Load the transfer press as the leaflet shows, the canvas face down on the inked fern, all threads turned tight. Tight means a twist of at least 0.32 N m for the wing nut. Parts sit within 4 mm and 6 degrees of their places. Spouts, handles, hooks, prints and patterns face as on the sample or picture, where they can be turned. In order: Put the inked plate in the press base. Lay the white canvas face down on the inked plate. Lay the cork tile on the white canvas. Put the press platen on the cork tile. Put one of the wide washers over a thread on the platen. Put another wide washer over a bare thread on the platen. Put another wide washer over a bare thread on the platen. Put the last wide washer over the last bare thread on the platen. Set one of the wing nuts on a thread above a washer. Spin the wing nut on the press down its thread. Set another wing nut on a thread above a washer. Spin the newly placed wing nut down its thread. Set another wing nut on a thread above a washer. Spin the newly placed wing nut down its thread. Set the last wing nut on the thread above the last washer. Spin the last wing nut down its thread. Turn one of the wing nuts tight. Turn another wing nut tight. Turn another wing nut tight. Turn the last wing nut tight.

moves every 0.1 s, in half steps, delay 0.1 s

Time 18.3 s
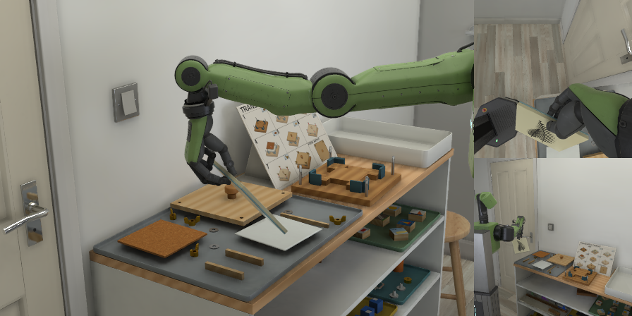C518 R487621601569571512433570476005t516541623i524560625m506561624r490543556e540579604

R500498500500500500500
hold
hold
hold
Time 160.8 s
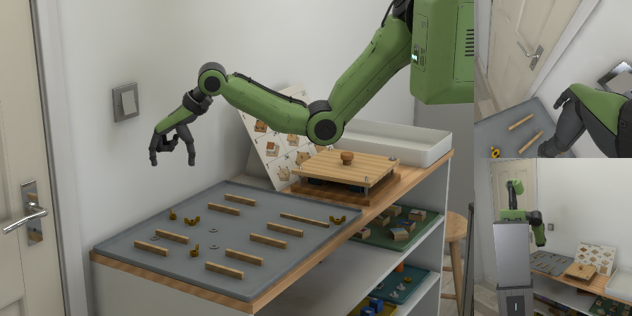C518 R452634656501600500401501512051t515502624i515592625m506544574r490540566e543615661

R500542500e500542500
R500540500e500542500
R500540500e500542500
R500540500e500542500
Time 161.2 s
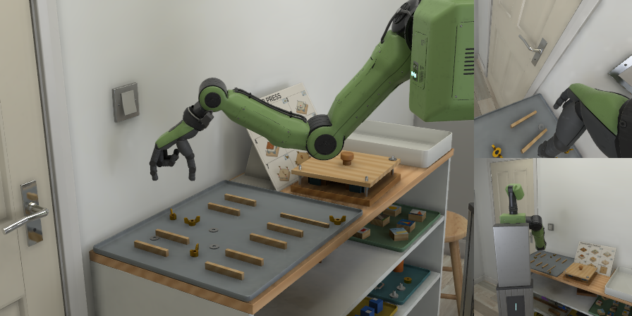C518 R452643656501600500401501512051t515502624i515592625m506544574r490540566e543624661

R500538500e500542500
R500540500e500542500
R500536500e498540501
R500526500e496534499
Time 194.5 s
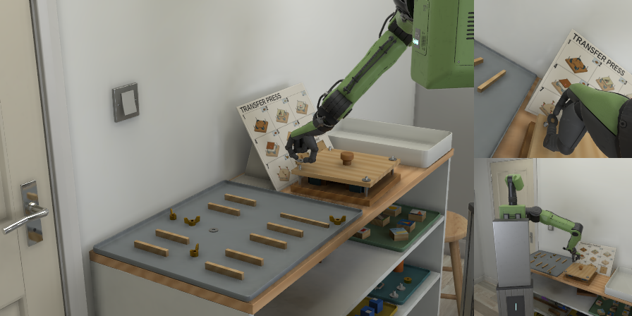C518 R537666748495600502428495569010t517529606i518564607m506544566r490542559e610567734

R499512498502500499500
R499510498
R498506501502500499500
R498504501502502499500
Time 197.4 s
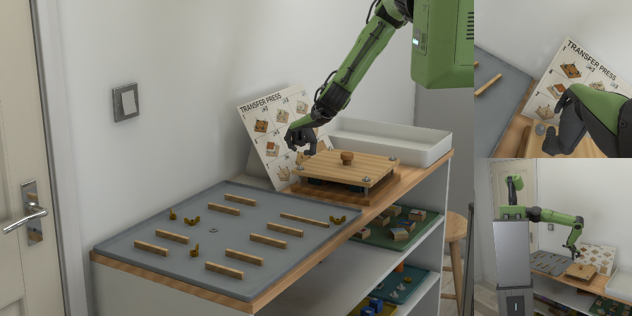C518 R537658748498600505431495572018t517524606i517569607m506544574r490540566e599552739

hold
hold
R500500500
hold
hold
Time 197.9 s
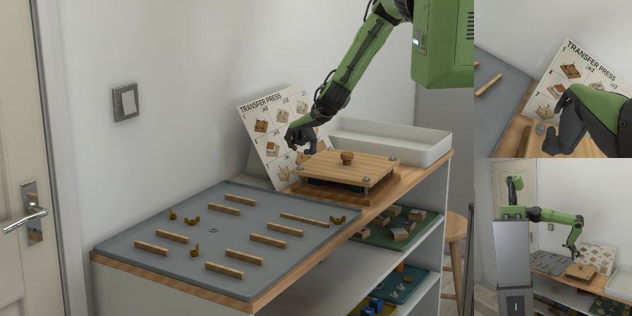C518 R537658748498600505431495572018t517524606i517569607m506544574r490540566e598552739

hold
hold
R488496483501496502500
R476492463501492504500
R464490452502490508500
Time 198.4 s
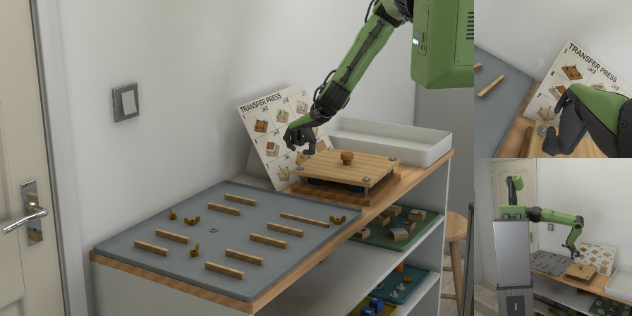C518 R535658745496600505429494570018t517524606i517569607m506544574r490540566e600555739

R454494447501490510500
R445502444501490510500
R437510440501488510500
R427518435501488510500
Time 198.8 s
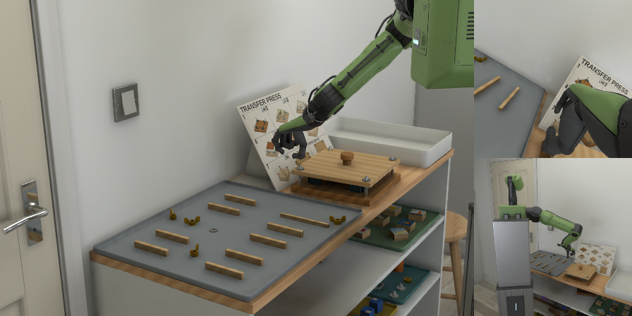C518 R522658731488599505424488563018t517524606i517569607m506544574r490540566e609574732

R422522432500488508500
R416524424499486504500
R414526418501486502500
R412530412499484498500
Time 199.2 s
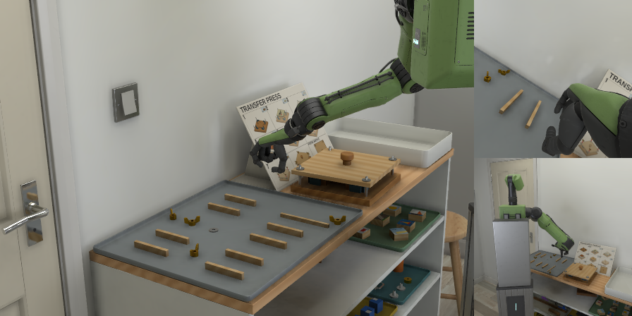C518 R504664714486599503418486556018t517524606i517569607m506544574r490540566e605600713

R411532410499480496500
R412534406500478494500
R416534405501476491500
R421536401501474489500
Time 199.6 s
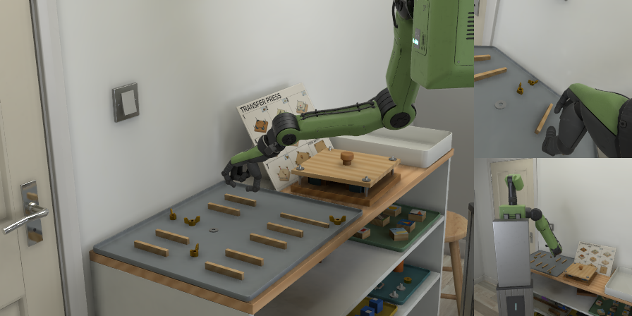C518 R488671697490599502411490544018t517524606i517569607m506544574r490540566e589614691

R428536403501474489500
R440534416501476489500
R453532437501482491500
R475530468500490494500
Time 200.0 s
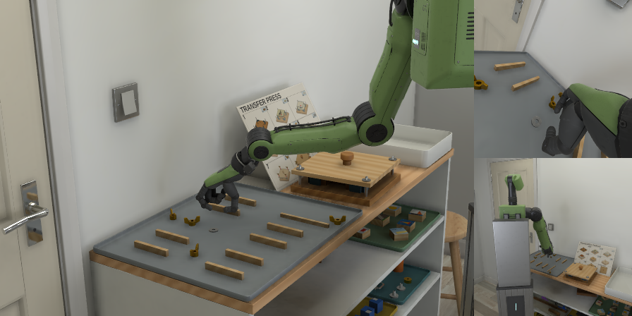C518 R475679678498600501404498527018t517524606i517569607m506544574r490540566e573617675

R491526492501496496500
R501516502
hold
hold
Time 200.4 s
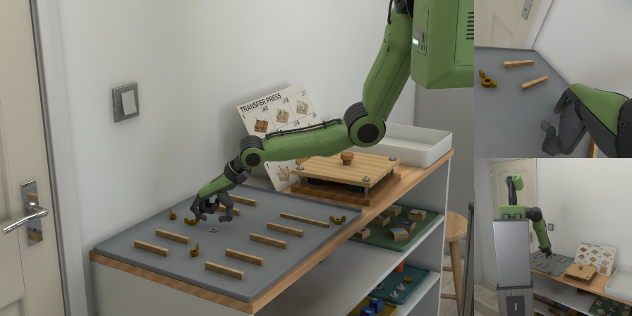C518 R474682678500600501403500526018t517524606i517569607m506544574r490540566e570616673

hold
hold
hold
hold
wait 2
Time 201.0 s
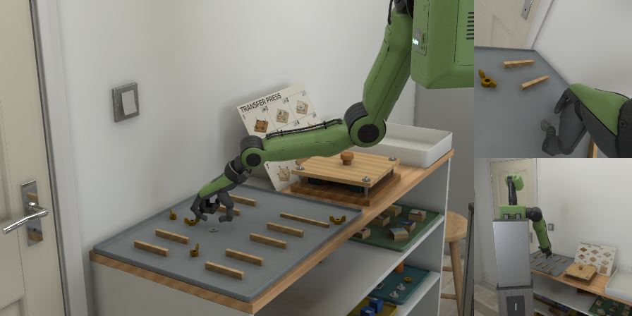C518 R474682678500600501404500526018t517524606i517569607m506544574r490540566e570616673

R500512500499500498500
R500522500
R500522500
R500516500
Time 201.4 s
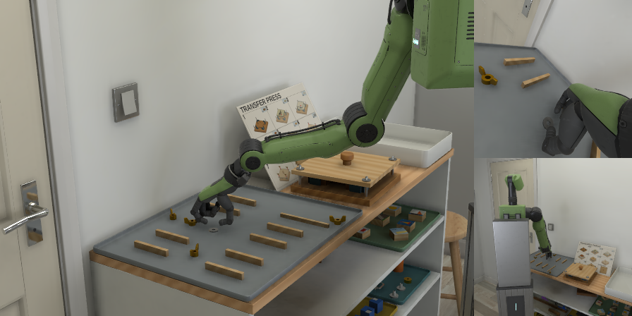C518 R475685679501600501404501526018t517524606i517569607m506544574r490540566e569616673

R500510500
R499508498
R499508498
R500510500
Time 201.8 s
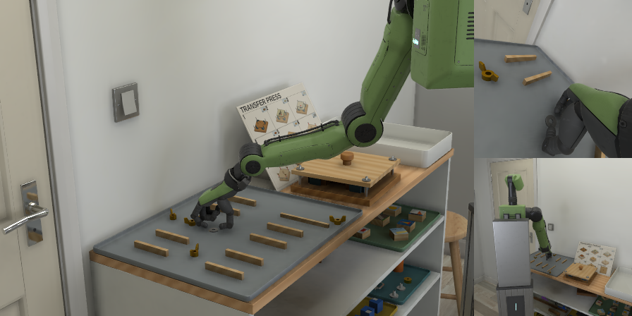C518 R474687678501600500403501526018t517524606i517569607m506544574r490540566e568616672

R500510500500500500500
R502508499
R502506499i500501501
hold
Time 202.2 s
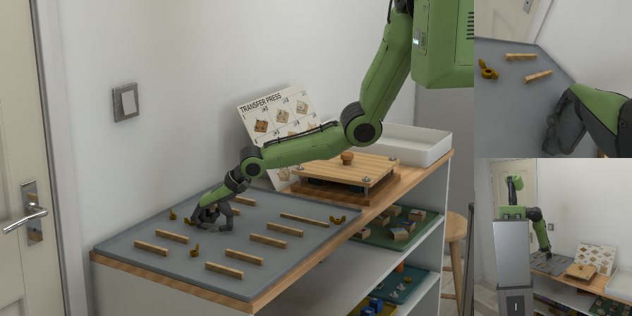C518 R474688679500600500403500526017t517524606i517569607m506544574r490540566e567616672

hold
Rt500504500i500497501
Rt500505500i500496501
R502506499i500496501
Rt500503500i500496501
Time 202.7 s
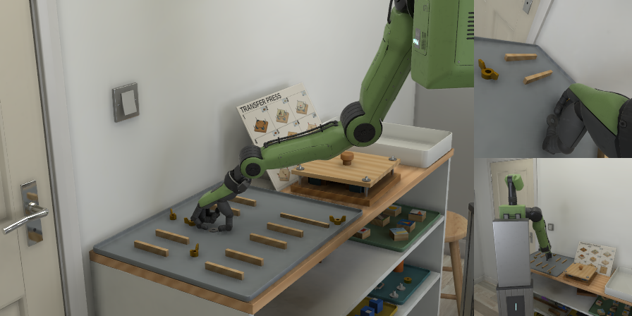C518 R474688678500600500403500526012t517528606i517566607m506544574r490540566e567615672

Ri500496501
Rt500498500i500500501
Rt500500499i500498499m500500499r500500499
Rt500501499m500500497r500500497
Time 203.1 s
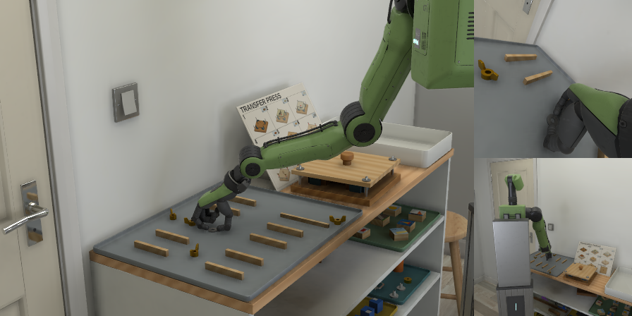C518 R474688678500600500403500526011t517528606i518564607m506544574r490540566e567615672

Rt500503499i500497499
Rm500500497r500500497
Rm500500497r500500497
Rm500500497
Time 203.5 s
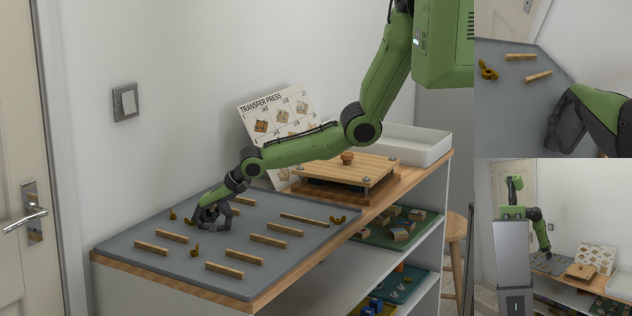C518 R474688678500600500403500526010t517529606i518564607m506544570r490541562e567615672

Rm500500497r500501498
hold
hold
R503502501
R503496501
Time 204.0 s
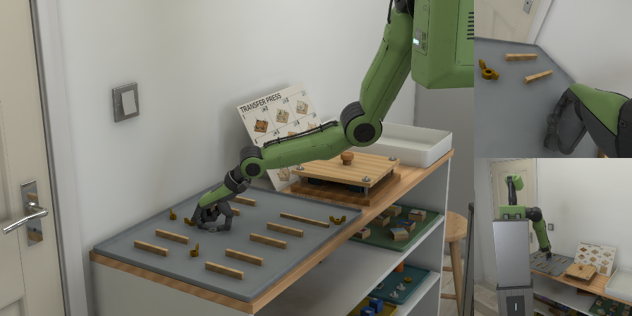C518 R474688678500600500403500526010t517529606i518564607m506544567r490542560e567616672

R503492501
R500490500t500501499r500500499
R500488500t500500499
R500488500r499500500
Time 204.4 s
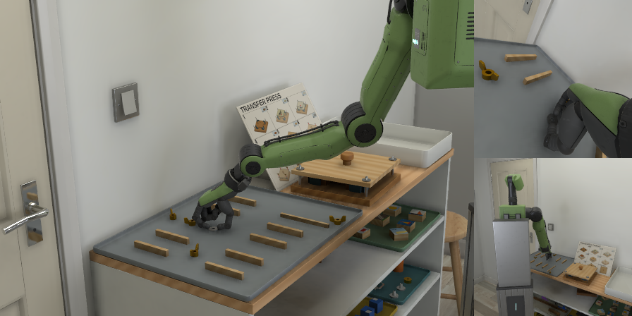C518 R475687678501600500403501526010t517529606i518564607m506544567r490542559e568616672

R500486500m500500501r500500501
R500484500500502500500
R500476500
R500472500
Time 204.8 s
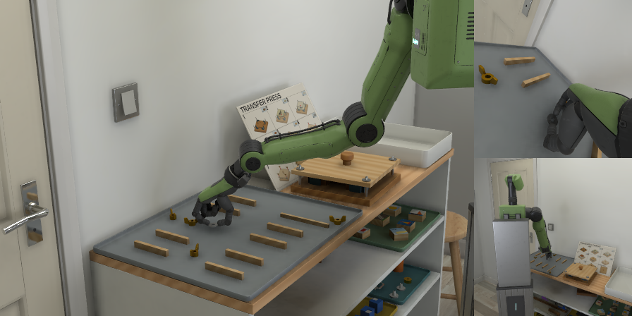C518 R475683679501600500404501527010t517528606i518563607m506544568r490542560e569616673

R500468500502500499500
R502472499
R499482498
R499494498
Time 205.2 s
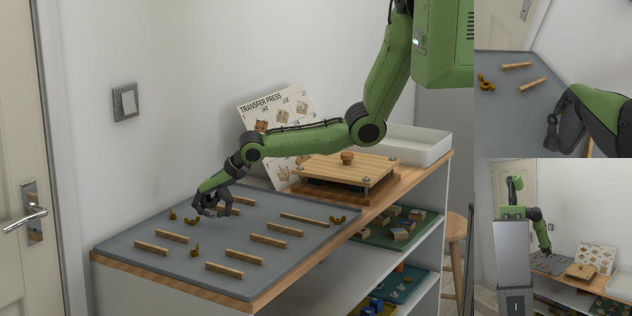C518 R475677679501600501404500527010t517528606i518563607m506544568r490542560e571616674

hold
hold
hold
R508492504499502504500
R517484514500502508500
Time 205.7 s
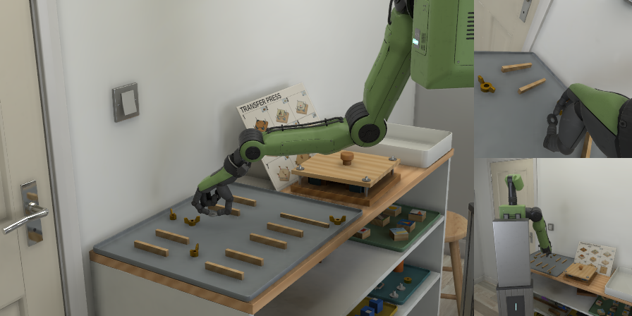C518 R475676679500600501404499528010t517528606i518563607m506544568r490542560e572616674

R535482537504504513500
R551484562505506517500
R564486585506506519500
R569488600507504521500
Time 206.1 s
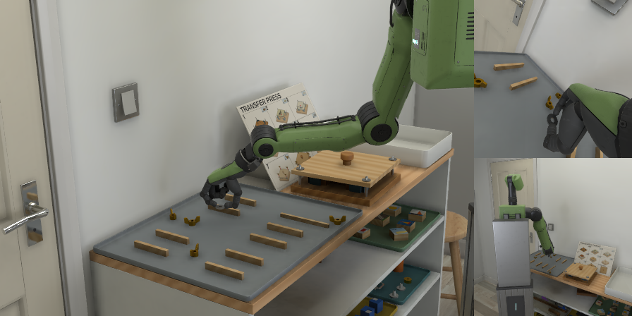C518 R482673688490599504405489530010t517528606i518563607m506544568r490542560e586616686

R569488608508500519500
R569486608509498514500
R569486608507494510500
R569486608506490506500
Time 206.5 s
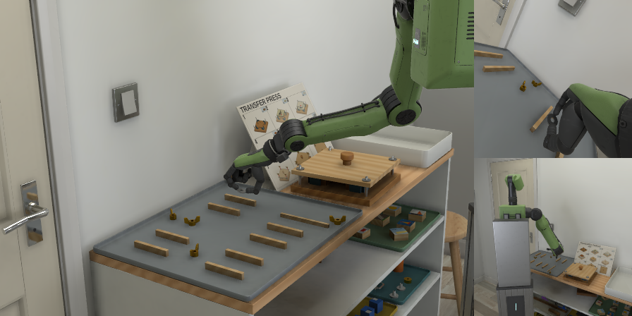C518 R497670711478597509407476529010t517528606i518563607m506544568r490542560e602605707

R571484608503488503500
R569484607502488499500
R567484607500488494500
R567482607499490490500
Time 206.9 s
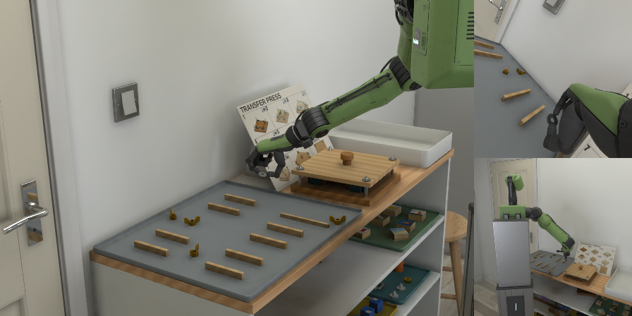C518 R512667734476597509405475520010t517528606i518563607m506544568r490542560e608585725

R565482608498492486500
R567484607498498486500
R570488606497502484500
R577490600497506484500
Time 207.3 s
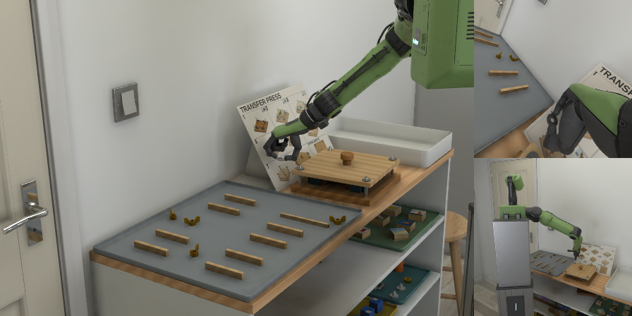C518 R526664757485599506403484517010t517528606i518563607m506544568r490542560e606568735

R584490595497510482500t500501500
R589490592495514485500t500502500i500496499m500500499
R592490587496518487500r500500499
R594492580495520489500
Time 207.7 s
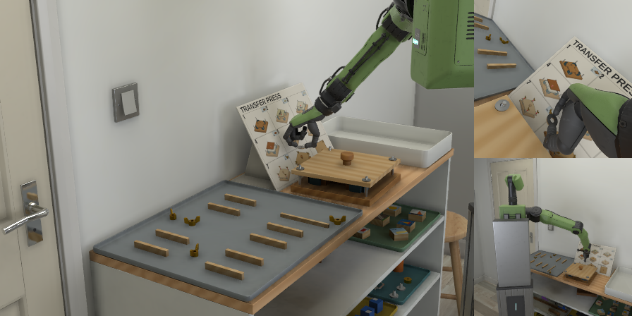C518 R547661779498600503404497526010t517529607i518563608m506544567r490542560e605561737

R586494570496522495500
R574498557496522499500i500497499
R558508539499520503500r500500501
R541514523499516504500m500500501
